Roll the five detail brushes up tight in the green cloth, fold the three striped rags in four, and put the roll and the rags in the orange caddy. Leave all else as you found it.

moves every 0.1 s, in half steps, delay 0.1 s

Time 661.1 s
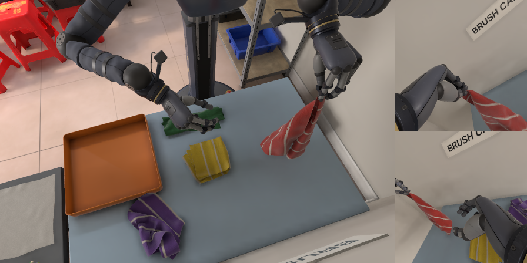C563 R504643334585550518521500402035t515522625i524572625m506572625r490540566l479539560e393635395 L570617331513591460473542586000t515461625i523453625m505453626r490457556l478458550e621614413

hold
hold
hold
hold
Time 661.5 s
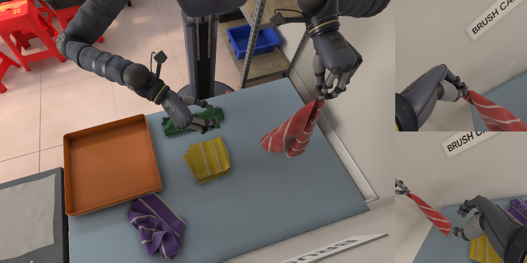C563 R504643334585550518521500402035t515522625i524572625m506572625r490540566l479539560e393635395 L570617331513591460473542586000t515461625i523453625m505453626r490457556l478458550e621614413

hold
hold
hold
hold
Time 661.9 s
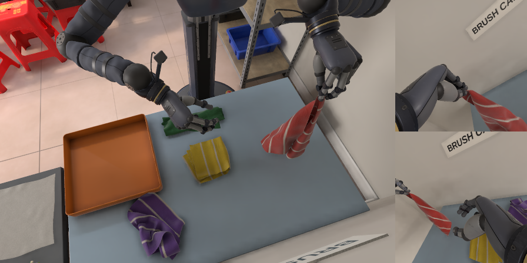C563 R504643334585550518521500402035t515522625i524572625m506572625r490540566l479539560e393635395 L570617331513591460473542586000t515461625i523453625m505453626r490457556l478458550e621614413

hold
hold
hold
hold
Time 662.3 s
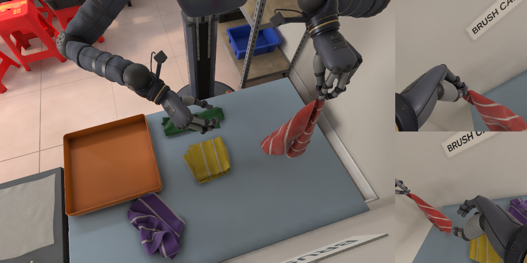C563 R504643334585550518521500402035t515522625i524572625m506572625r490540566l479539560e393635395 L570617331513591460473542586000t515461625i523453625m505453626r490457556l478458550e621614413

hold
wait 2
R502498500 L500500500500502500500
R506498499500500498500 L500500500500504500500
R515498499503498497500 L501500502500508500500
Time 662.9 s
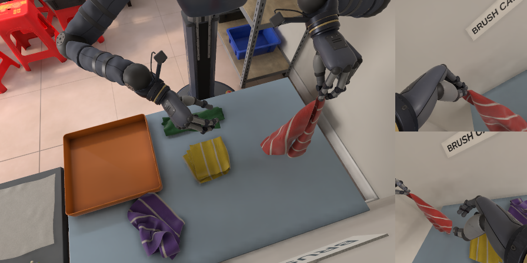C563 R504643334585550518521500402035t515522625i524572625m506572625r490540566l479539560e393635395 L570617331513591460473542587000t515461625i523453625m505453626r490457556l478458550e621614414

R519496498503498495500 L501498502500512500500
R525494498502500490500 L501498502500516500500
R529492499503500488500 L501498502500520502500
R535492498503498488500 L499498504500524502500
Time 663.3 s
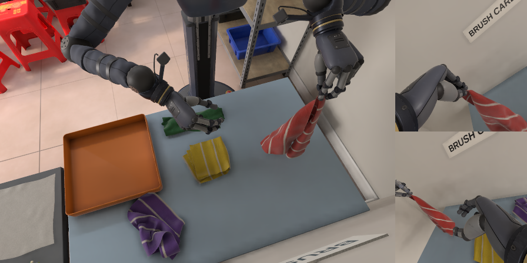C563 R508642333587545520522500402035t515522625i524572625m506572625r490540566l479539560e396638394 L571617331510591459481542589000t515461625i523453625m505453626r490457556l478458550e624614416

R538492496503498488500 L501498504500526500500
R540492497503498486500 L501498502500526500500
R540490497503498486500 L501498502500526502500
R538490496503498486500 L501498502500526502500
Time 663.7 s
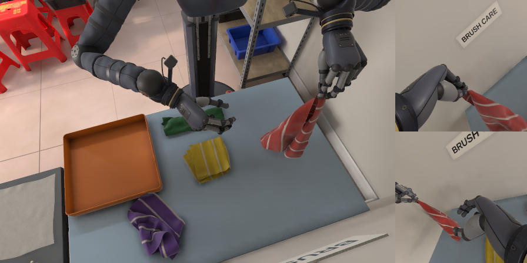C563 R516640333590537522524501403035t515522625i524572625m506572625r490540566l479539560e403643391 L570617332502591458497542591000t515461625i523453624m505453626r490457556l478458550e628614422

R538490496503498486500 L501498502500526500500
R540492497505498487500 L501498502500526500500
R540492497505498487500 L501498502500526500500
R540492497503498486500 L501498502500526500500e512488517
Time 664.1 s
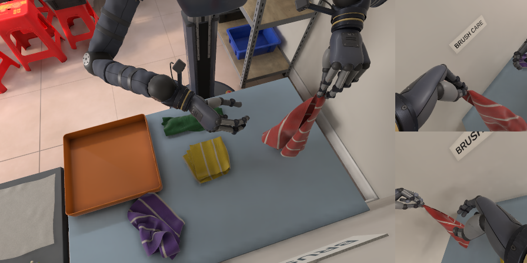C563 R525637332593527525525501403035t515522625i524572625m506572625r490540566l479539560e411648389 L570617333493591458515542589000t514461625i523453624m505453626r490457556l478458550e631613427

R540492497503498486500 L502498500500526500500
R538492496503498486500 L501498502500526502500
R538490496503498486500 L500498502500524502500
R538490496503498486500 L501500502500524500500
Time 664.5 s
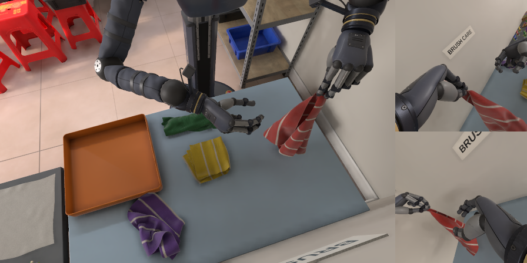C563 R533635331595516527527501404035t515522625i524572625m506572625r490540566l479539560e419652387 L570616333485591461532542585000t514461625i523454624m505453626r490457556l478458550e634611430

R539492499503498486500 L501498502500526500500
R535494498503498488500 L502498500500524502500
R531494497504498491500 L500498500500520502500
R525494498502500490500 L498500501500518500500
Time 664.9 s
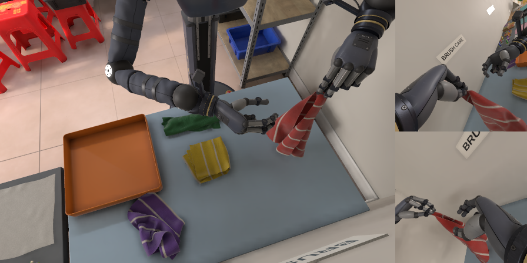C563 R542633331595506529529500404035t515522625i524572625m506572625r490540566l479539560e427655385 L570616333478590464547543577000t514461625i523454624m505453626r490457556l478458550e634611431

R519496498502500492500 L498500501500514500500
R513498499 L500500500500508500500
R506496499500500498500 L500498500500504500500
hold
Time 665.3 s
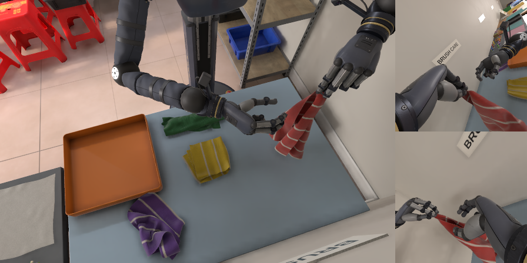C563 R546632330596501530530500404035t515522625i524572625m506572625r490540566l479539560e432657384 L570616334474590466554543572000t514461625i523454624m505453626r490457556l478458550e634612431

R500500500
hold
hold
hold
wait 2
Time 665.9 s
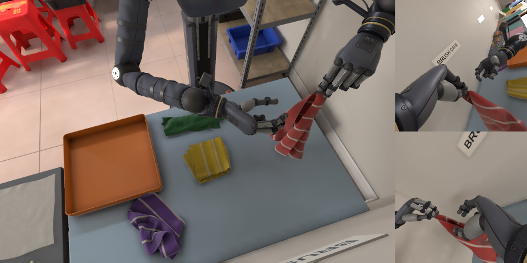C563 R547632330596500530530500404035t515522625i524572625m506572625r490540566l479539560e432657384 L570616333474590466555543572000t514461625i523454624m505453626r490457556l478458550e633612430

hold
hold
hold
hold
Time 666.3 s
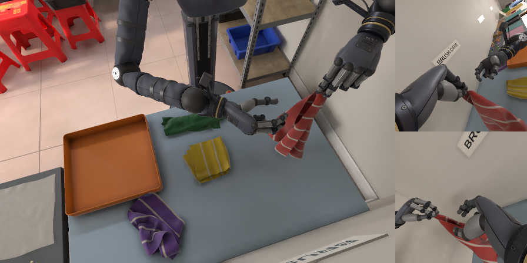C563 R547632330596500530530500404035t515522625i524572625m506572625r490540566l479539560e432657384 L570616333474590466555543572000t514461625i523454624m505453626r490457556l478458550e633612430

hold
hold
R504500501500496500500t500504500i500496500m500496500
R509500498500492500500t500505499i500498500m500498500
R515500495500486500500t500503500i500497500m500497500
